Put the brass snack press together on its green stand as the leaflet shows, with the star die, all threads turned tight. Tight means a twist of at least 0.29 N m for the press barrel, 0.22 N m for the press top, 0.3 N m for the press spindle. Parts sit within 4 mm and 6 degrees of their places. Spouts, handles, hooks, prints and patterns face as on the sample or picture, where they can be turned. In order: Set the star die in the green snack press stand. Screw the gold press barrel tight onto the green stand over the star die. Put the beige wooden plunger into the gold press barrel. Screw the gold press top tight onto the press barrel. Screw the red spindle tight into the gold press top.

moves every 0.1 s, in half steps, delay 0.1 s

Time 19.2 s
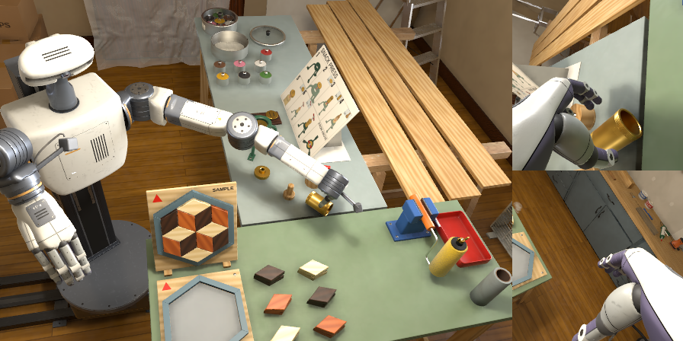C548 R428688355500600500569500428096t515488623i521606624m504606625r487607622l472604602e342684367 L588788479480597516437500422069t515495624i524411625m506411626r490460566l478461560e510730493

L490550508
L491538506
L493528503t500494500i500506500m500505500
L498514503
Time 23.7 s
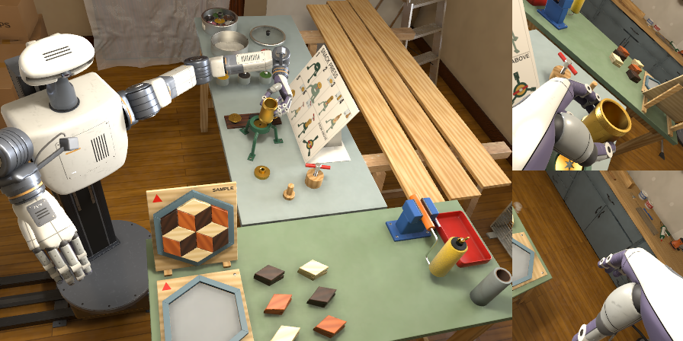C548 R429688355500600500569500428096t515488623i521606624m504606625r487607622l472604602e342684367 L533756555440537429421486559047t516485625i524423625m507423626r490457556l478458551e464749591

L486534520476504496500
L495520507488502497500
hold
hold
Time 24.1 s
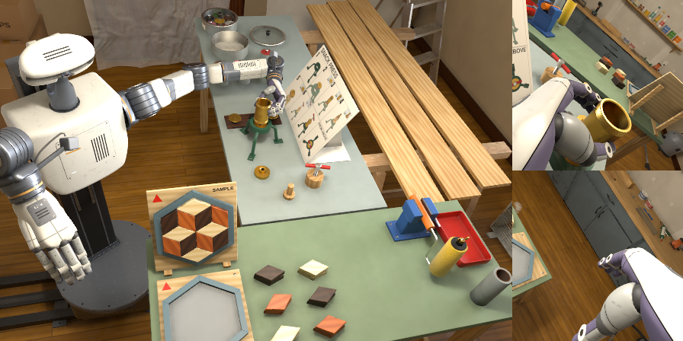C548 R429688355500600500569500428096t515488623i521606624m504606625r487607622l472604602e342684367 L530762560439526425422500563047t516485625i524423625m507423626r490457556l478458551e463755590

hold
hold
L501506498501500498500
L503514499502500497500
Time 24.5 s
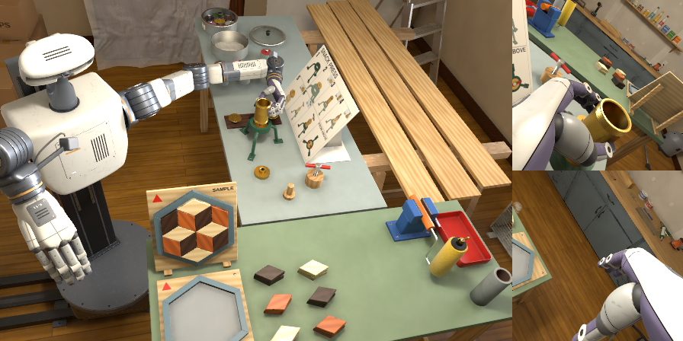C548 R429688355500600500569500428096t515488623i521606624m504606625r487607622l472604602e342684367 L530762560439526425422500563047t516485625i524423625m507423626r490457556l478458551e463755590

L502514501
L500512500501500498500
L498508499
L500506500
